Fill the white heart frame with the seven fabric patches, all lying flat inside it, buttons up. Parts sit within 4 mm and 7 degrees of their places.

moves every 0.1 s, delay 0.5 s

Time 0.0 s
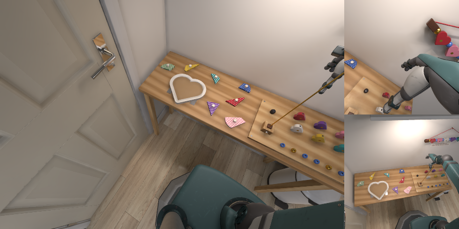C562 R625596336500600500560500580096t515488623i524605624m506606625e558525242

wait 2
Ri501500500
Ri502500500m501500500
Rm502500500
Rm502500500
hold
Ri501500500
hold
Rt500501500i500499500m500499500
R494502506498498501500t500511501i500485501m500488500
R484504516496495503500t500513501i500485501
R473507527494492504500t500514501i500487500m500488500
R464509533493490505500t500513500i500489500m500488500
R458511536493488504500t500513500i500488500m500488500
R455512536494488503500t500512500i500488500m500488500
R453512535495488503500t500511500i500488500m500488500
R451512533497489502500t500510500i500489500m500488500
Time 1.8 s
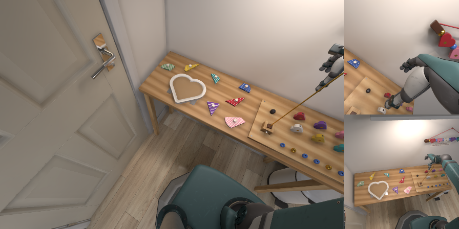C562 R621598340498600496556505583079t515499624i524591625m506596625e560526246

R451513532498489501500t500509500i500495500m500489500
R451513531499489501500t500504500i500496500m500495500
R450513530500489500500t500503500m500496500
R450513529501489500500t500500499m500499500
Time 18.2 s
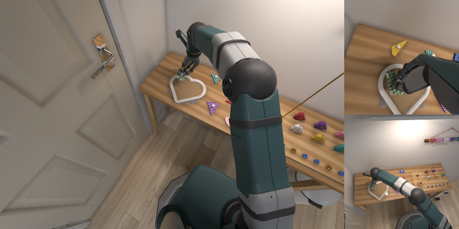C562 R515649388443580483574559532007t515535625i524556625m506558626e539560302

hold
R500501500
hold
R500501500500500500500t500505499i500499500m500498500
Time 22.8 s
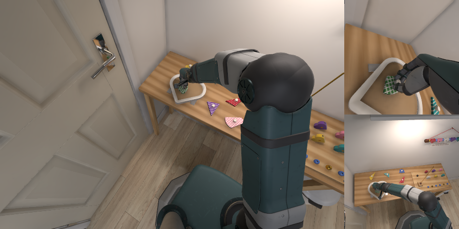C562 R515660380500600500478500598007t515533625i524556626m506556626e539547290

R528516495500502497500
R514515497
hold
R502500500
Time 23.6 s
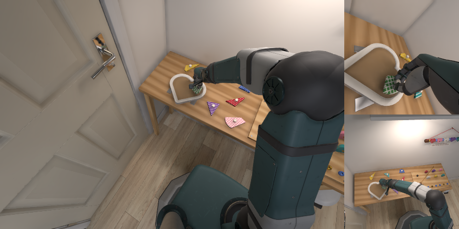C562 R533656376505600501482500598007t515534624i524556626m506556626e546542285

R500506501501499499500
R500508501501498499500
R500509500
R501507500
R502505500500500500500
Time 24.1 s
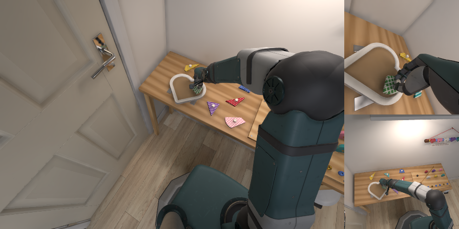C562 R533656377505600501482500598007t515534624i524556626m506556626e546542285

R504503500
R505502499500501500500
R504501498
hold
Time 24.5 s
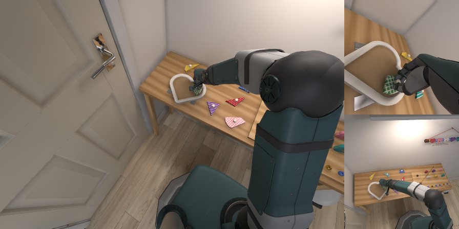C562 R533659377506600502480500598007t515534624i524556626m506556626e546544287

hold
R501500500
hold
Rt500503499i500499499m500498499
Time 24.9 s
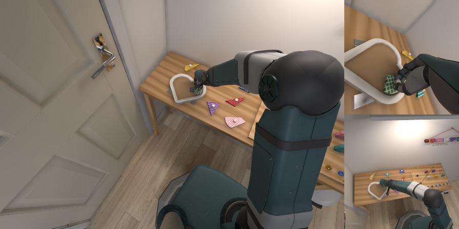C562 R534660377507600502481499598007t515534624i524556626m506556626e546544288

Rt500501500i500499500m500499500
R500499500t500498500i500502500m500502500
Rt500496500i500504500m500505500
Rt500490499i500508499m500512499
Rt500492500i500511500
R500496500t500496500i500508500
R500489500i500504500m500502500
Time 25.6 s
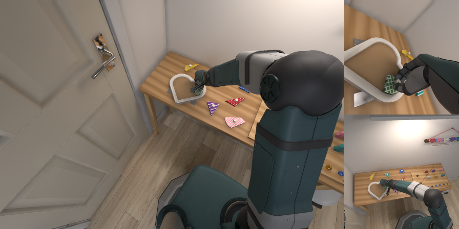C562 R535660376507600502481500598009t515533625i524557626m506557626e546544287

R500485500t500501500
R500485500t500501500m500499500
R501490500
hold
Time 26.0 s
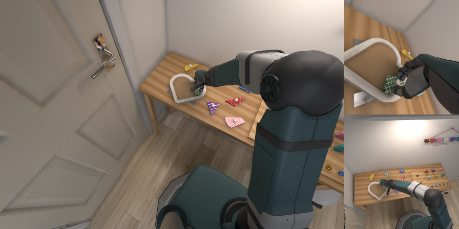C562 R535660376507600502481500598028t515525624i524567625m506568625e546544287

R500498500
hold
hold
R509495499500502500500t500488500i500512500m500512500
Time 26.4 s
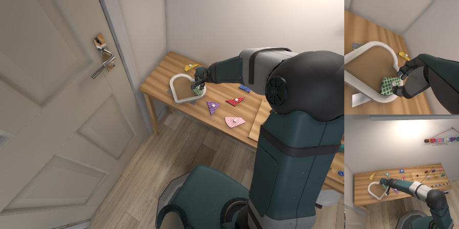C562 R535654377507600502481499598027t515526624i524568625m506568625e547541284

R519490499500505501500t500476500i500524500m500520500
R526491499500506501500t500472500i500525500m500527500
R528497499500507501500i500517500m500520500
R530500499500507501500i500509500
R530500498500507501500
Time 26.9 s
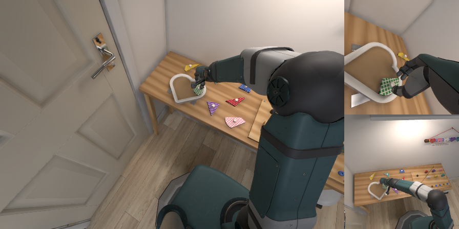C562 R536653376507600502482500598032t515524624i524571625m506570625e547541283

R530500498500507501500
R530500498500507501500
R530500498500507501500
R531500498500507500500
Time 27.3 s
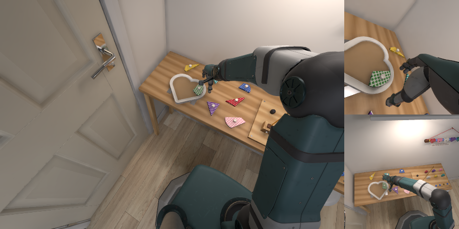C562 R547651376505600501492499600085t515496625i524597626m507597626e551539281

R531500499501507500500
R530500499501507501500
R530500498500507501500
R531500498500507501500
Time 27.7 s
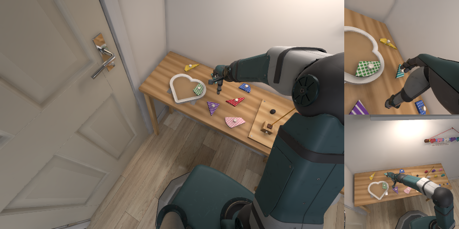C562 R558651375504600501502499600087t515496624i524598626m507598626e555539281

R531500498500507501500
R530500498500507501500
R530500498500507500500
R530500498501507500500
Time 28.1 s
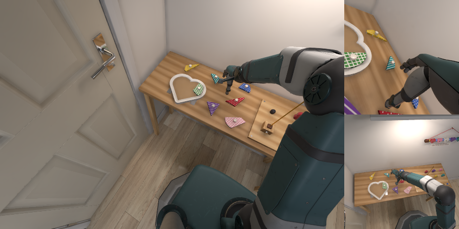C562 R570651375503600501512499599087t515496624i524598626m507598626e559539281

R531502498501507500500
R530505498501507501500
R524513499500505501500
R517518499500503500500
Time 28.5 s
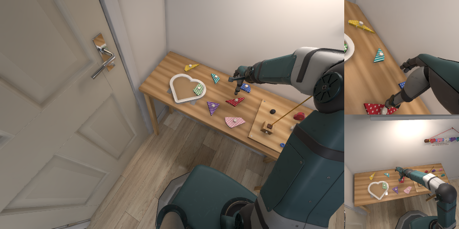C562 R582651374501600501522499598087t515496624i524598626m507598626e563540281

R509514499
R504506499500501500500
hold
hold
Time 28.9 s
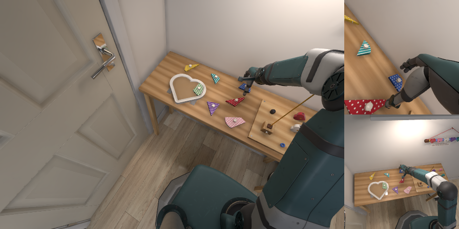C562 R593654373500600502531498595087t515496624i524598626m507598626e567542282

R500506500
R500513499
R500515499
R501511500
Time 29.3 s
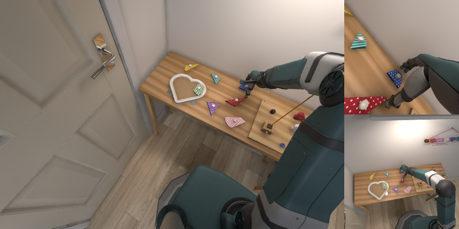C562 R595657373500600502533498595087t515496624i524598626m507598626e569543284

R500505500
R500502500
hold
hold
